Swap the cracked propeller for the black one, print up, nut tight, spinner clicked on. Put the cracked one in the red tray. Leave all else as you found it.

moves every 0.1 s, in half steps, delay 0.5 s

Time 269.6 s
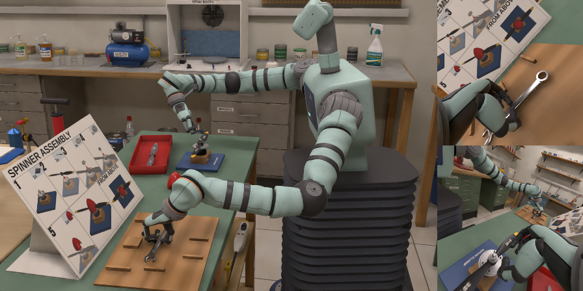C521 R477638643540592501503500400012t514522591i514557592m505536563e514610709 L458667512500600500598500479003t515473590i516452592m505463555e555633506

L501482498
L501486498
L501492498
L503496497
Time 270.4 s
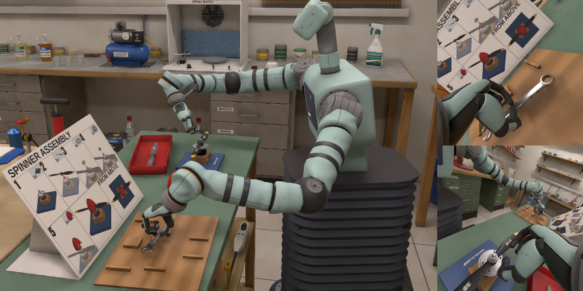C521 R477638643540592501502500400012t514522591i514557592m505536563e514610709 L458661512500600500598500479003t515473590i517452592m505462553e554630505

L502488500t502492496
L505480505500502500500
L509472512500504500500
L515474529500508500500
L522480550500514500500
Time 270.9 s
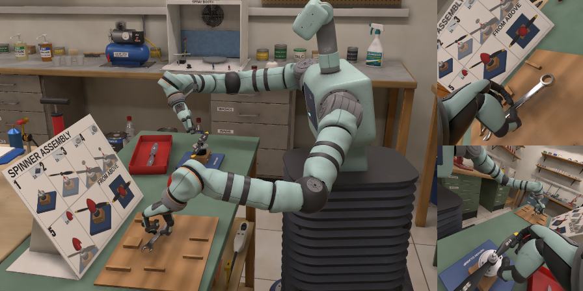C521 R477638643540592501502500400012t514522591i514557592m505536563e514610709 L458660512500600500598500479003t515473590i517452592m505462553e554630505

L525484564502518500500e491504506
L528486569502520500500e490506509
L529486571502520500500e488504509
L529488571502520500500
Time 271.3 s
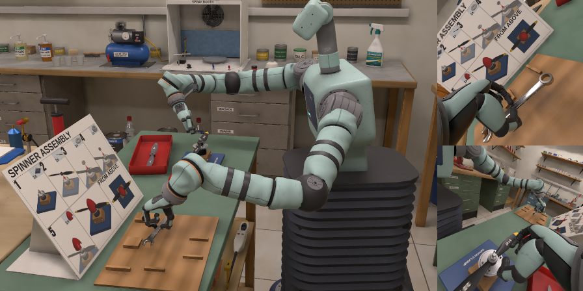C521 R477638643540592501502500400012t514522591i514557592m505536563e514610709 L459655514500600500597500477003t516473591i517452592m505462553e554628503

L529488571502522500500
L529488573502522500500
L529488573502520500500
L529488571502520500500
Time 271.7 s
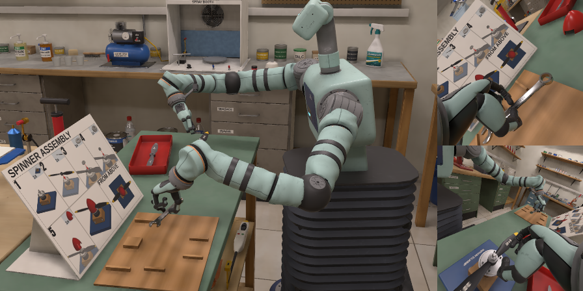C521 R477638643540592501503500400012t514522591i514557592m505536563e514609709 L464651529499600500593500464003t516473591i517452592m505462553e556628503

L529490571502522500500
L527490574502522500500e462508523
L527490574502520500500e461510528
L529490573502520500500e459504528
